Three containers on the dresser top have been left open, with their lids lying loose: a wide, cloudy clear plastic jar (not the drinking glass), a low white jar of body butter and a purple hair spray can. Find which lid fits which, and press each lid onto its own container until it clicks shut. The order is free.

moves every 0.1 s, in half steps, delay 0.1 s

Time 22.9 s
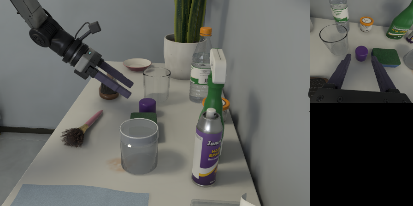C527 R484581425580560499499500400054e412483391

R527530498
R538540498
R540542499
R536534499
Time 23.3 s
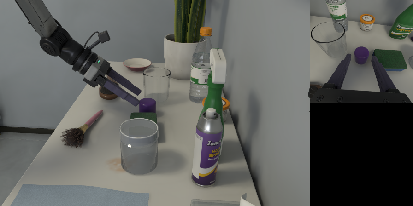C527 R491588424580560499499500400054e416488393

R529524497
R525518499
R520512501
R511506500
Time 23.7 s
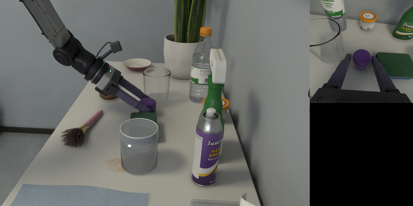C527 R497593424580560499499500400054e421493395

hold
R500500500
hold
R500500500500500500488
hold
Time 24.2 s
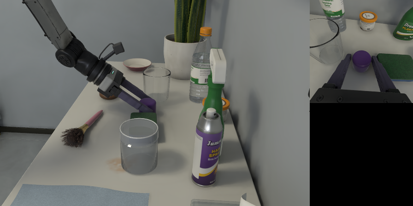C527 R498593424580560499499500400050e422494395

hold
hold
R498498501
R496480500500500500493
R492458497499500498504
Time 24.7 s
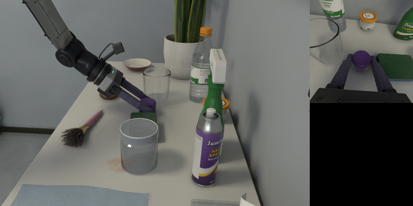C527 R498593424580560499499500400046e422494395

R493436488
R496422474498502501500
R501412463501504502500
R502410456500506500500
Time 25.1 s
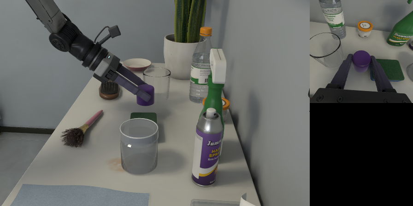C527 R496580421580559499498500400046e418484389

R504410454500506500500
R503410452500506500500
R503422437498508501500
R502438422498510501500
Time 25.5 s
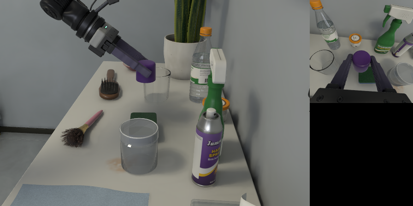C527 R497560411580560496495501400046e411471377

R503462409499512498500
R504484400499514498500
R505498395500514500500
R505500397500514500500
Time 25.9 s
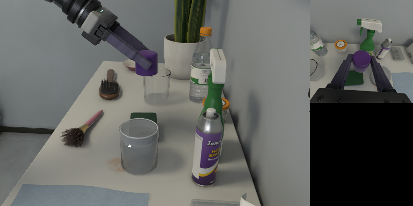C527 R498551392580559489486500401046e404465366

R503500409500514500500
R501500425500514500500
R501500448
R502500465498506501500
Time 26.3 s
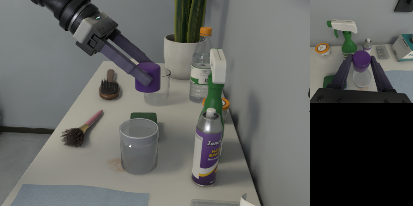C527 R499551372578560481476501403046e401465360

R500500483
hold
hold
hold
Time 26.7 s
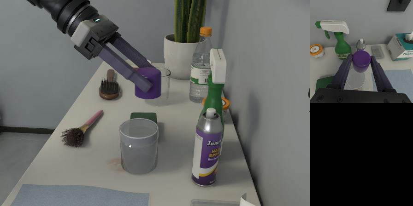C527 R499551367577560479474500403046e401465359

R516500496
R535500491
R551502487
R562502483
R572500481
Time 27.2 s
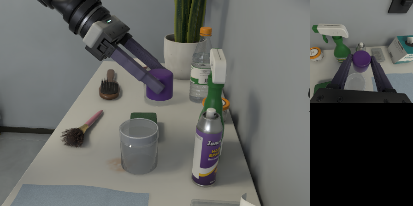C527 R508551365577560479474500403046e409466361

R574500480
R564504482
R553506486
R535510491
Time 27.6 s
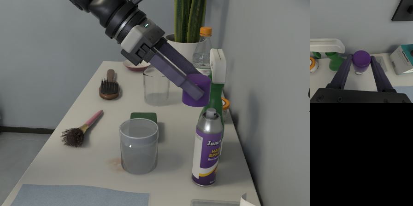C527 R521552361577560479474500404046e418468361

R519510495
R507506497
R502502499
hold
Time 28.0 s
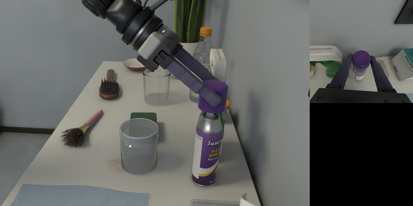C527 R526554360577560479474500403046e422471361

hold
R500514500
R500526500
R500530500
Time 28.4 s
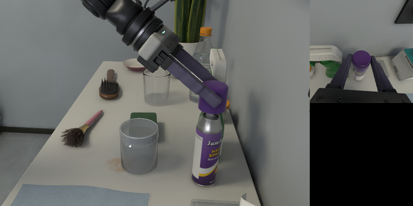C527 R527556360577560479474500403047e423472361

R500528500
R500524500
R498520501500500500490
R498514501
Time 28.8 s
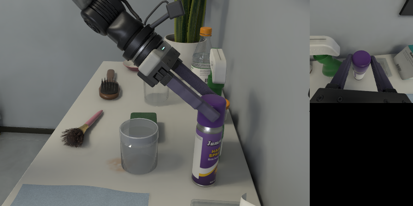C527 R527561360577560479474500403047e425475362

R498510501
R498514501501500502500
R496520500
R494526500501500504500
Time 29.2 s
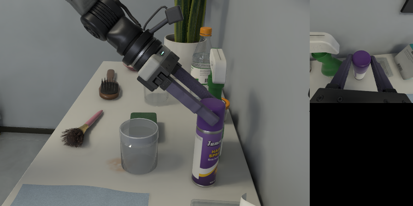C527 R527562360578559479474500404047e425476362

R492530501502500506500
R490536502501498508500
R490540502
R488542502
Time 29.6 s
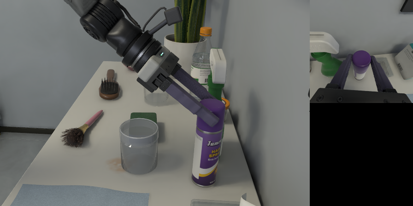C527 R526563360578559479474500404047e425477362

R488540502
hold
hold
R496516501501500504500
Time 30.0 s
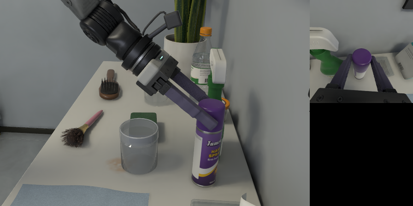C527 R526564360578559479474500403047e425478362

R498504501501500502500
R500502500
R500500500500500500510
hold
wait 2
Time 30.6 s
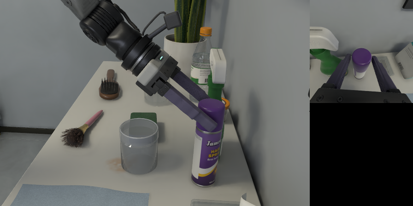C527 R526564360578559479474500403057e425478362

R498498501
R490486502
R482472505500500500523
R471458509
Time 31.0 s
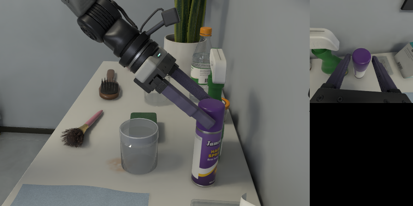C527 R524561360578559479474500403063e423475362

R459452511
R446452515
R438460517
R442468516
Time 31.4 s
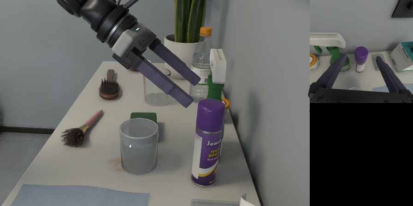C527 R514552363578559479474500403080e414469361

R454476514
R468482510
R481490505
R490494502
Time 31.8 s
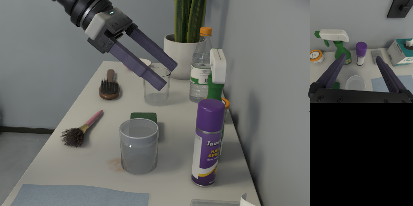C527 R505547366578559479474500403080e404464359

hold
hold
hold
hold
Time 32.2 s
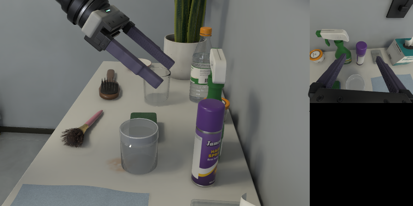C527 R504547366578559479474500403080e402463359

hold
hold
hold
hold
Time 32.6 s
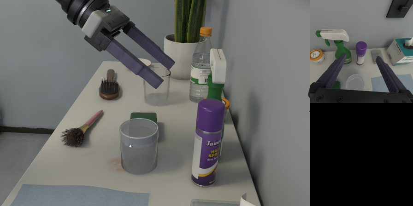C527 R504547366578559479474500403080e403463359

hold
hold
hold
hold
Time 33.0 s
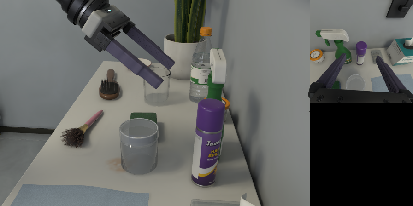C527 R504547366578559479474500403080e403463359

done
